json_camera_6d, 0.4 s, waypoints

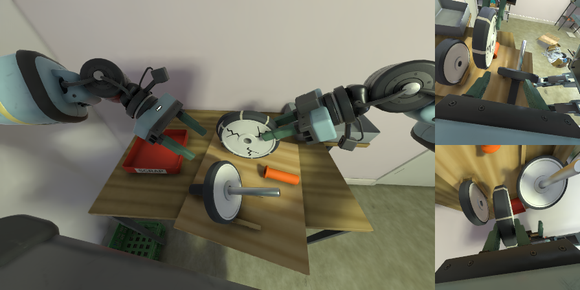R 124 -35 355, -73 26 63, -28 73 -63, 28. L -53 -7 350, 78 56 29, -28 72 -64, 70. Base. Head 12 49. Camera 1163, 0 -66 -75
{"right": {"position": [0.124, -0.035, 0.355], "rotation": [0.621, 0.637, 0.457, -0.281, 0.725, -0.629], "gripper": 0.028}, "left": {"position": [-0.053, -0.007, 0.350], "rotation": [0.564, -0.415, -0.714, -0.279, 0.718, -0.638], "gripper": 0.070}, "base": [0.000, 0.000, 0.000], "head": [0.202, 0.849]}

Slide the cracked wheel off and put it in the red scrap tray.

{"right": {"position": [0.124, -0.035, 0.354], "rotation": [0.618, 0.637, 0.461, -0.280, 0.726, -0.628], "gripper": 0.000}, "left": {"position": [-0.018, -0.079, 0.333], "rotation": [0.657, -0.340, -0.673, -0.279, 0.719, -0.636], "gripper": 0.070}, "base": [0.000, 0.000, 0.000], "head": [0.199, 0.849]}
